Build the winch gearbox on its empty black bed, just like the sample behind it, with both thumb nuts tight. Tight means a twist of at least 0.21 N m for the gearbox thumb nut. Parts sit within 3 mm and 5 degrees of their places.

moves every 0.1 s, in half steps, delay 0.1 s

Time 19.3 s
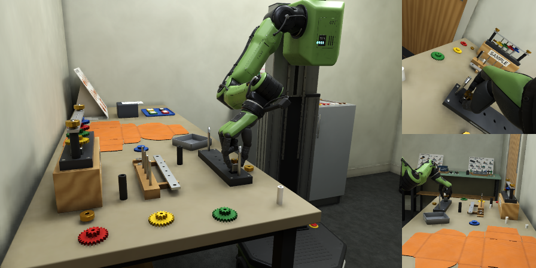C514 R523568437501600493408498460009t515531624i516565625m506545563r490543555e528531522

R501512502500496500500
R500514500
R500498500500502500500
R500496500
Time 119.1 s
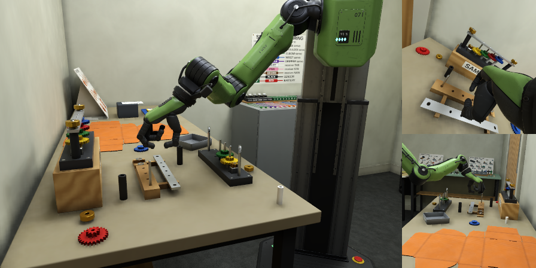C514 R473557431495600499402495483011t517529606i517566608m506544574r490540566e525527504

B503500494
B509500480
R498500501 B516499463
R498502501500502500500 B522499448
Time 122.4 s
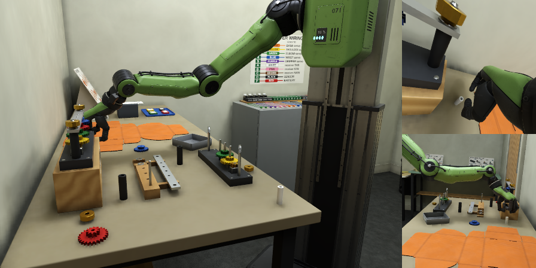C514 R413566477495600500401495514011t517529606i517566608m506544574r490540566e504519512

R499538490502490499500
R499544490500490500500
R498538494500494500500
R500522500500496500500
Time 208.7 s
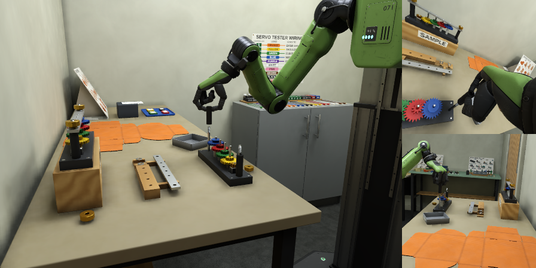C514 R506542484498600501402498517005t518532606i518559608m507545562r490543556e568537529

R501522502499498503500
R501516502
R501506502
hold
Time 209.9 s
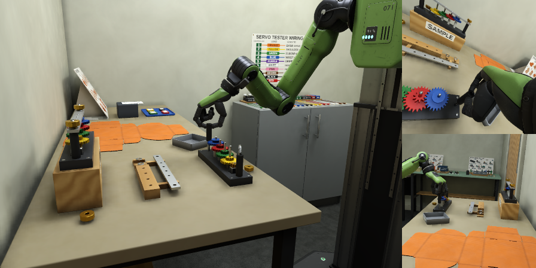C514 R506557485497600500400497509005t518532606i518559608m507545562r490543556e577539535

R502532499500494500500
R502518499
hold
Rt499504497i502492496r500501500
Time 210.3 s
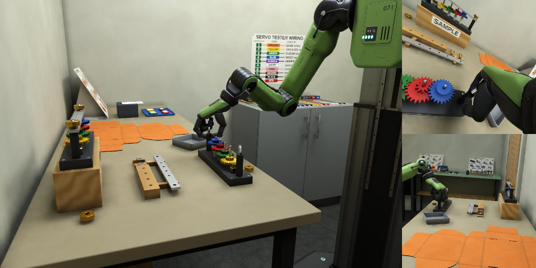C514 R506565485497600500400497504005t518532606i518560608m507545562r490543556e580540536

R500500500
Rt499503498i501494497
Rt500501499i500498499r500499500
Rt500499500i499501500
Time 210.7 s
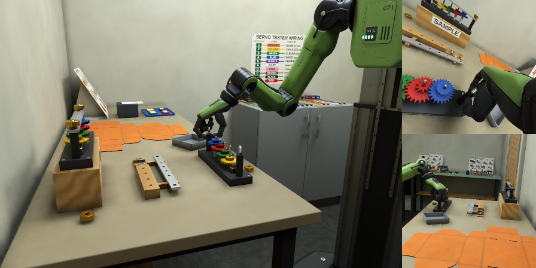C514 R506565485497600500400497505005t518533606i519560608m507545562r490543556e580540536

Rt500497500i499502500
Rt500496502i499503500
Rt500495501i500504500
Rt499496500i499506500m500499505r500499504
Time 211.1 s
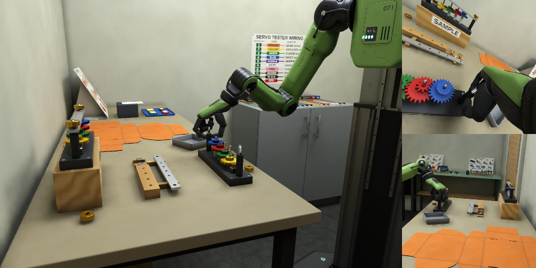C514 R506565485497600500400497505009t518530607i518562608m507545562r490542556e580540536

Rm500498507r500498506
Ri500502499m500498508r500498506
Rm499500506r500499506
Rm499501505
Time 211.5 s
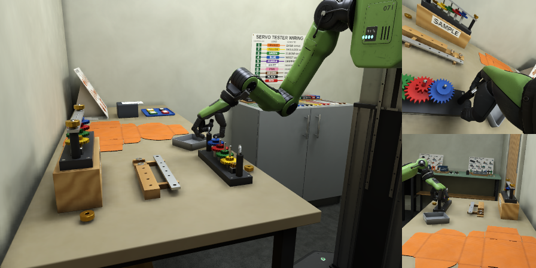C514 R506565485497600500400497505014t517526607i517568608m507543569r490540561e580540536

Rr500500503
hold
hold
R500476500500504500500
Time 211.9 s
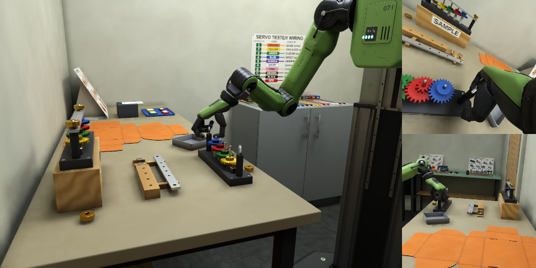C514 R506565485497600500400497505015t517526607i517567608m506544574r490540566e580540536

R500454500500508500500
R499444498500510500500
R502452499500508500500
R500470500500506500500
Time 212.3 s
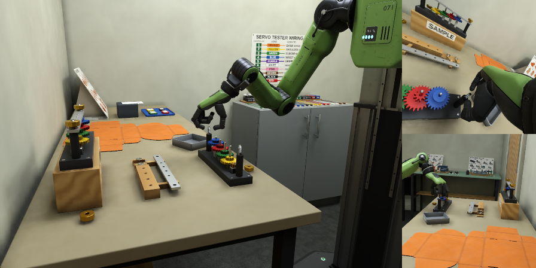C514 R506556485497600500401497510015t517526607i517567608m506544574r490540566e577539534

hold
hold
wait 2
Rt501498504i499504506
Rt500488513i497515515
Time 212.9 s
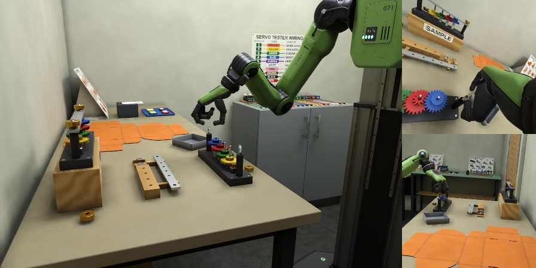C514 R506553485497600500401497512015t517526607i517567608m506544574r490540566e575539533

Rt500475517i498529516
Rt500469512i499531508
Rt500475503
Rt498487498i501508498
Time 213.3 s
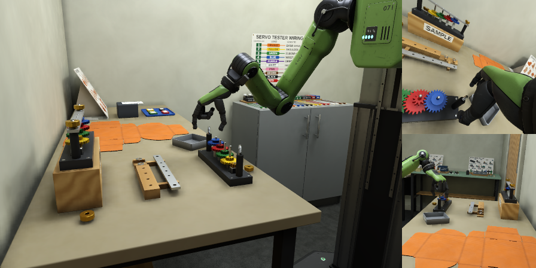C514 R506553485497600500401497512054t517502625i515598625m506544574r490540566e575539533

Rt497494498
Ri500501500
Rt499499500
R500498500t500506502i500494502
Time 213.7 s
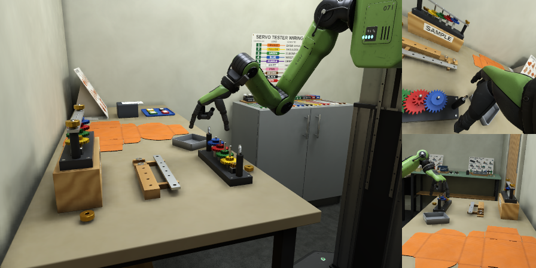C514 R506553485497600500401497512072t515488623i515606623m506544574r490540566e575539533

R494484489500498500500t500517502i500483502
R483468474500494500500
R466474451500486500500t500511500i500489500
R450494429499476498500t500509499i500490499
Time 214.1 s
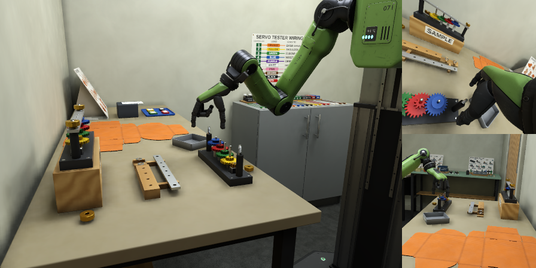C514 R505550482497600500401497510050t515502625i515591626m506544574r490540566e573539530

R439514417501470497500t500511500i500489500
R438526414501470497500t500512500i500488500
R438534414499472498500t500511500i500488500
R439538415500474500500t500509500i500495500
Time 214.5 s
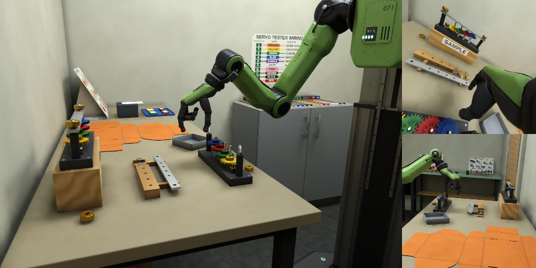C514 R493552466499600500400499491032t515514625i515578625m506544574r490540566e567538513

R442542419500476500500t500507500i500495500
R444542420498478501500t500500499i500496499
R453538432498484501500t501500500i499498500
R463532447498488501500t501502500i500498500
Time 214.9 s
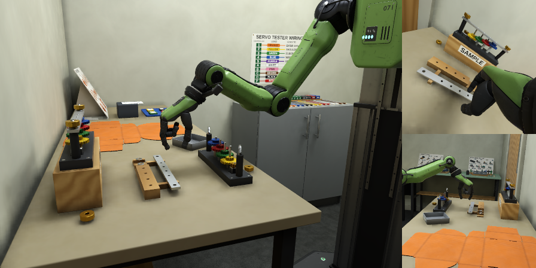C514 R481560449501600500404501473019t515523624i516570625m506544574r490540566e561533497

R477520470499492503500t500508499i500494499m500500499r500500499
R492508488t499500500i500499500m500500501r500500501
Rt499500500m500500501
R501500502500500500500r500500501
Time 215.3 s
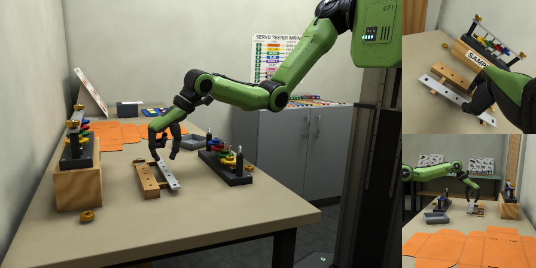C514 R475565441500600500405500467013t515527624i515567625m506544573r490540565e558529491

hold
R500502500
R500516500
R498534501
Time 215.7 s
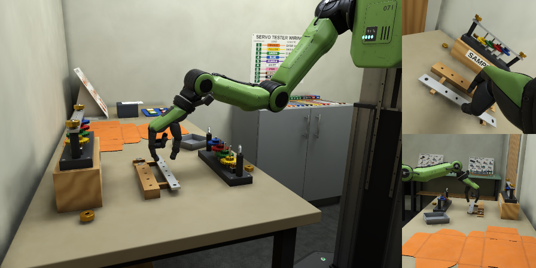C514 R475565442500600500406500467016t515525624i515569625m506544574r490540567e558529491

R500542500
R500538500500498500500
R500524500
hold
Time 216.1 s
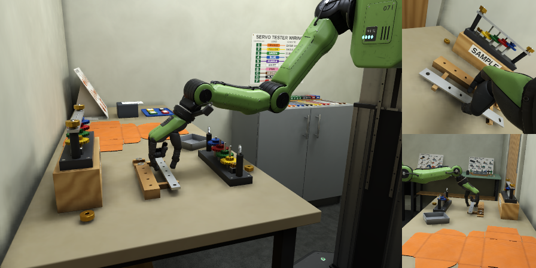C514 R475572442500600500406500467016t515525624i515569625m506544574r490540567e559530491

hold
hold
Rt501505500i500495500
hold
Rt500505500i500495500
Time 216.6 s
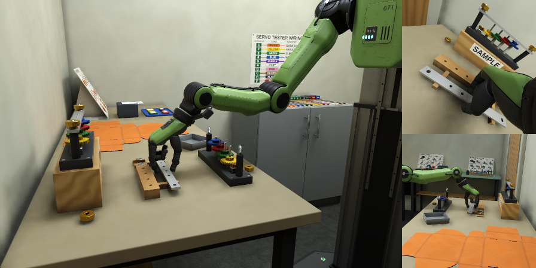C514 R475573442500600500406500466015t515526624i515568626m506544574r490540567e559530491

Rt500504500i500495500
Rt500499500i500495500
Rt500502499i500496499r500500499
Rt501510497i502490496m500500498r500500498
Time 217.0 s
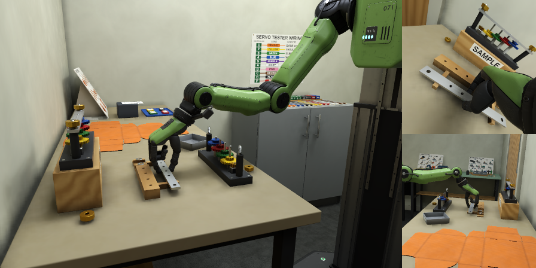C514 R475573442500600500406500466009t515529625i515564626m506544574r490540567e559530491

Rt501518495i502485495m500500497r500500497
Rt502519494i503484494m500500497r500500497
Rt502519494m500500497r500500497
Ri503483494m500500497r500500497
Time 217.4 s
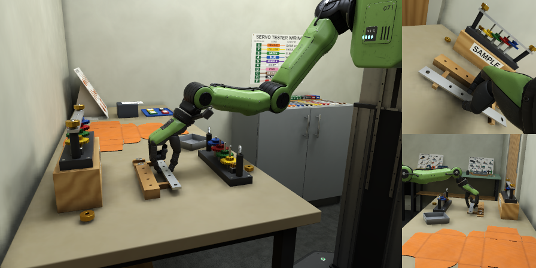C514 R475573442500600500406500466007t515530624i516562625m506544572r490540564e559530491

Rm500500497r500500497
Rm500500497r500500497
R503490501
R503468501500502500500m500500497r500501497
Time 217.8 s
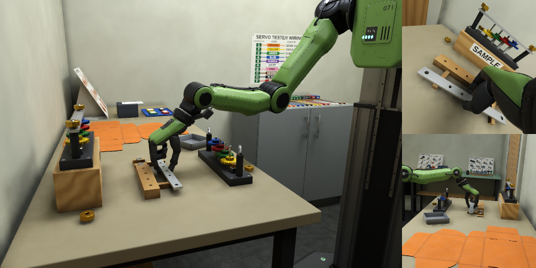C514 R475573442500600500406500466007t515531624i516562625m506544568r490540560e559530491

R513456508
R540464524500504500500m500500497
R562486538m500500497r500501499
R561502536500502500500
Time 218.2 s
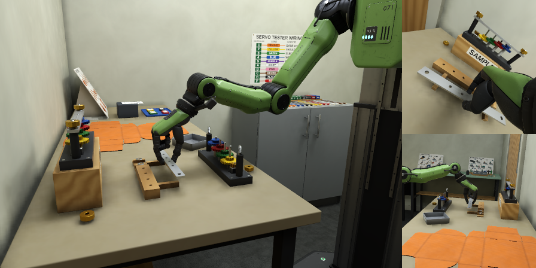C514 R479567444500600500405500468007t515531624i516562625m506544565r490541557e561532494

R545508527
R524508513m500501499r500501499
hold
R499500498
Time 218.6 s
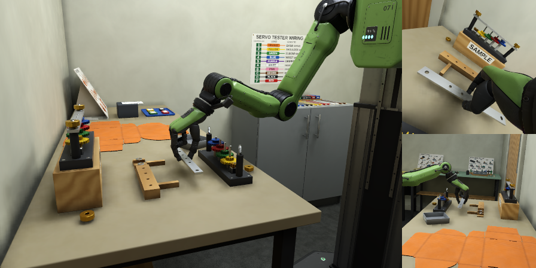C514 R488568450499600500405500469007t515531624i516562625m506544563r490542556e568538501

hold
hold
hold
B499500507
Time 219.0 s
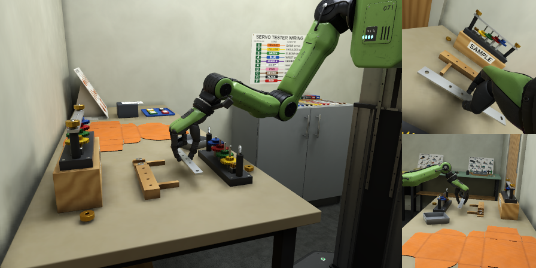C514 R488568450500600500405500469008t515531624i516562625m506545562r490543555e568538501

B496500520
B494500528
B495500523
hold
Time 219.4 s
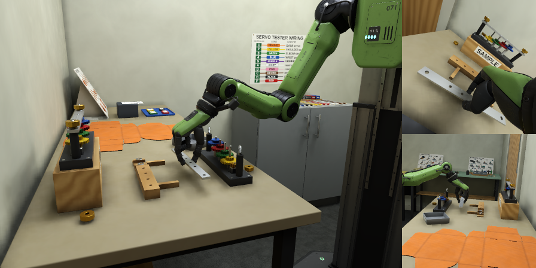C514 R492568441500600500407500464008t515531624i516562625m506545562r490543555e569538498

hold
hold
hold
Rt503518494
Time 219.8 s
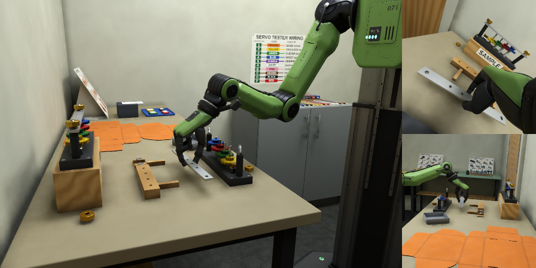C514 R492568441500600500407500463008t515531624i516562625m506545562r490543555e569538497

hold
hold
R511476507500502500500
R525450517500504500500
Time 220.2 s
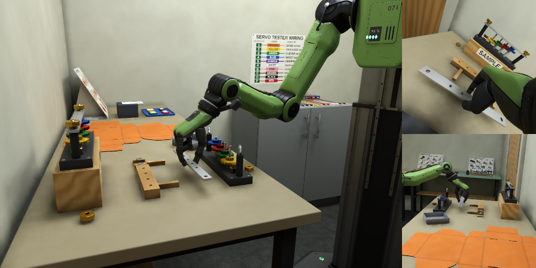C514 R493567441500600500407500463008t516531624i516562625m506545562r490543555e569538497

R545432533500506500500
R562430544502506499500
R573434551502508499500
R575444550502508499500
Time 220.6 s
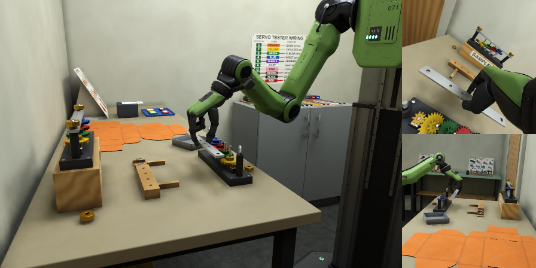C514 R503554448499600500406499467008t516531624i516562625m506545562r490543555e571540501

R566470545
R550494533
R527504518501502497500
hold
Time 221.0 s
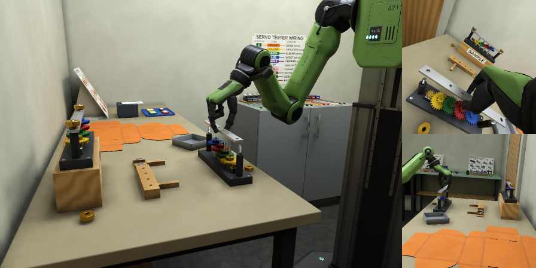C514 R515548456499600501405499470008t516531624i516562625m506545562r490543555e576543509

R502500499
hold
hold
R501504502501498502500
R501508502503494501500
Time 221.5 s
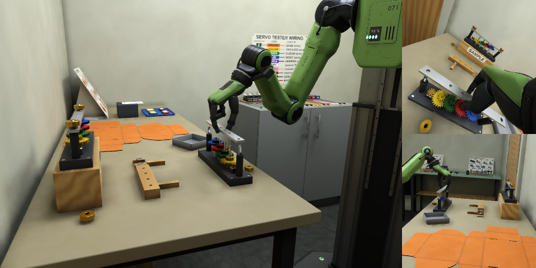C514 R516548457500600501404500471008t516531624i516562625m506545562r490543555e577543510

R502510499
R502510499503496501500
R500510500
R500510500500498500500
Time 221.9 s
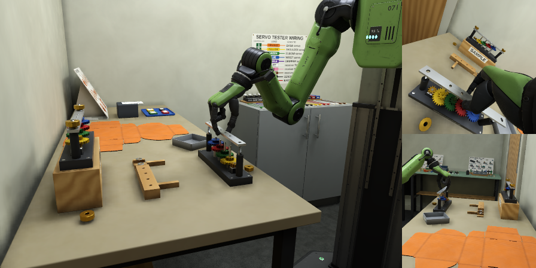C514 R516550457499600502405500468008t516531624i516562625m506545562r490543555e578544511

R500512500
R502512499
R500510500
R500508500500498500500
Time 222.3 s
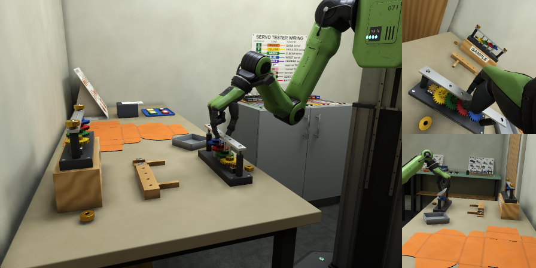C514 R516553457499600503406500467008t516531624i516562625m506545562r490543555e579544512

R500510500
R500510500
R500510500
R502510499
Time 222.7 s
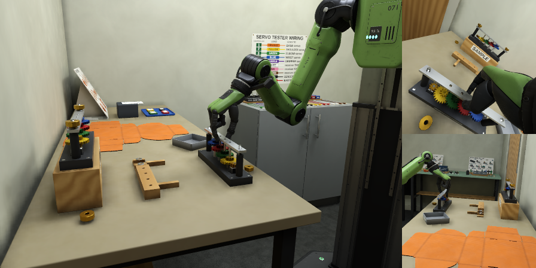C514 R516555457499600503406500466008t516531624i516562625m506545562r490543555e580544512

R502510499500498500500
R500510500
R500506500
hold
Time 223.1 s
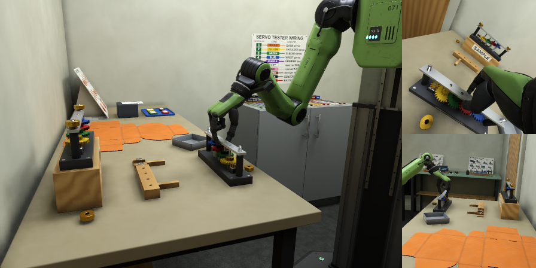C514 R516557457499600503406500465008t516531624i516562625m506545562r490543555e581545513

hold
Rt501509498i501491498
Rt500499500i500499500
Rt500498500i500501500
Rt500497500i500502500
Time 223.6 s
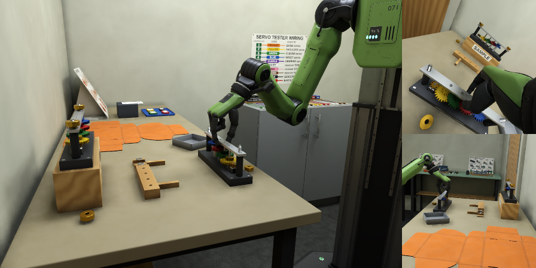C514 R516557457499600503406500465009t516530624i516563626m506545562r490543555e581545513

Rt500497500i500503500
Ri500503500
Ri500503500m500499503r500499503
Rt499499500m500499506r500499505
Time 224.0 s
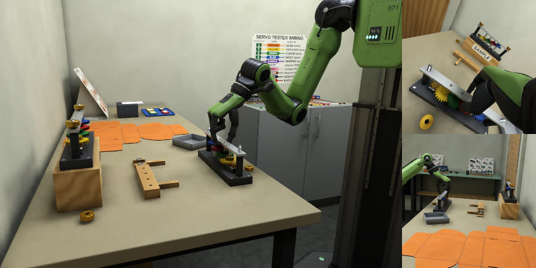C514 R516558457499600503406500465014t516527624i516566626m506545562r490543555e581545513

Rt499499500i499502499m500500507r500499506
Rm500500506r500499506
Ri499501500m500500502r500499505
Rm500500502r500499504
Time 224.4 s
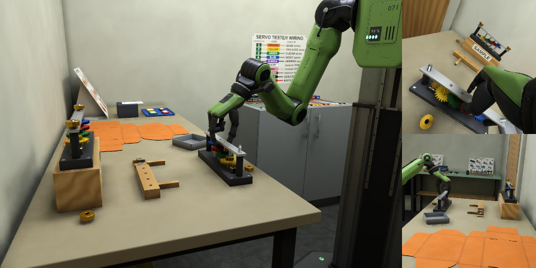C514 R516558457499600503406500465016t515526624i515569625m506544569r490541562e581545513

Rm500500502
Rt500499500i500499500
Rm500500502
R500490500m500500502
R500474500500502500500m500500502
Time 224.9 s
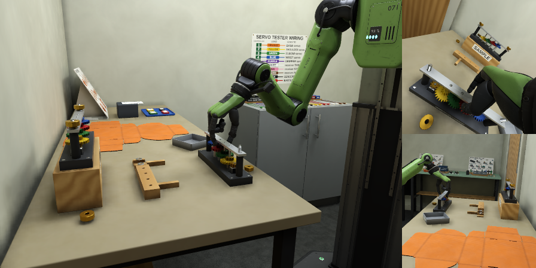C514 R516558457499600503406500465017t515525624i515569625m506544572r490540566e581545513

R500460500500504500500
R500460500500504500500
R500470500
R500484500
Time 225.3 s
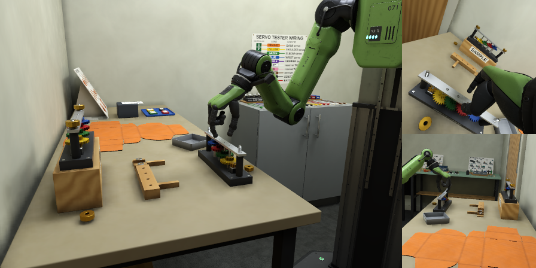C514 R516551457499600502406500467017t515525624i515569625m506544574r490540566e578544511

hold
R500500500
hold
Rt500499500i500501500
Rt499491502i499510502
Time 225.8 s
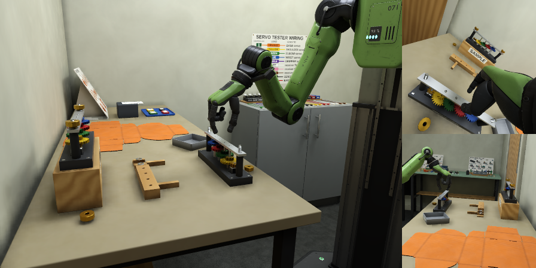C514 R516549457499600503405500467017t515525624i515569625m506544574r490540566e577543510

Rt499478502i499524501
Rt500470500i500528499
Rt501473497i501525496
hold
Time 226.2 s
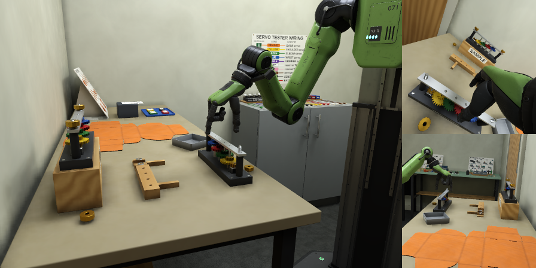C514 R516549457499600503405500467056t515499626i514596626m506544574r490540566e577543510

hold
hold
hold
hold
R478492499500506500500t500504501i500496501
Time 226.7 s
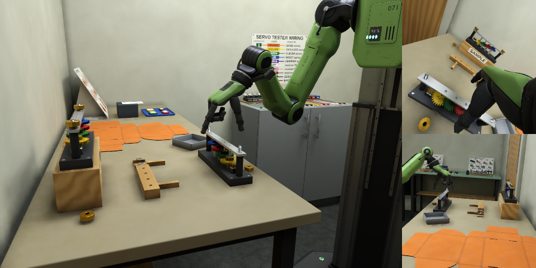C514 R516549457499600503405500467072t515488623i515606623m506544574r490540566e577543510

R453488499500512500500t500514501i500484501
R427496498500516500500t500515500i500483498
R412510497500518500500t500512496i500486492
R404518498498518501500t500510490i501487483
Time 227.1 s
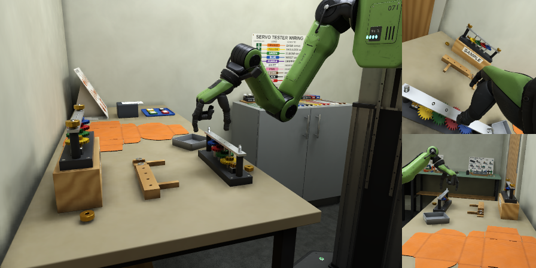C514 R505548457500600503403500476049t516502624i515588623m506544574r490540566e571540508

R400524499498516501500t500512484i501489486
R400528499498514501500t500511486i501490492
R400530499498512501500t501512492i501491499
R402534498497508503500t501510497i500495500
